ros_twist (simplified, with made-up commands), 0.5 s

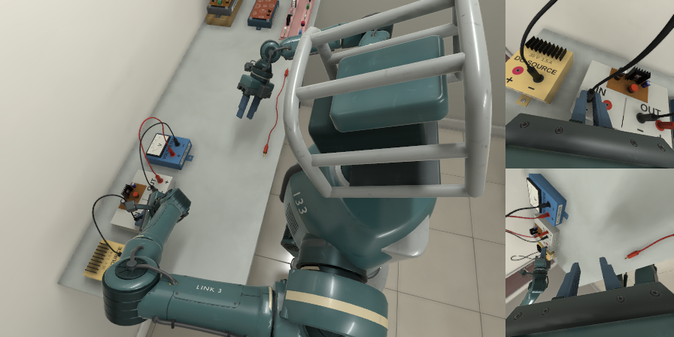R 347 -330 154, 27 59 -76, -53 -57 -63, 36. L 574 65 68, 71 13 -69, 17 -99 -1, 12. Base. Camera 121 282 909, 17 -48 -86, -97 -25 -5

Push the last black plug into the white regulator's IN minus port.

right_twist: {linear: {x: 0.000, y: 0.000, z: 0.000}, angular: {x: 0.00, y: 0.00, z: 0.00}}
right_gripper: {position: 0.036}
left_twist: {linear: {x: -0.001, y: 0.001, z: -0.025}, angular: {x: 0.00, y: 0.00, z: 0.00}}
left_gripper: {position: 0.000}
cmd_vel: {linear: {x: 0.000, y: 0.000}, angular: {z: 0.000}}
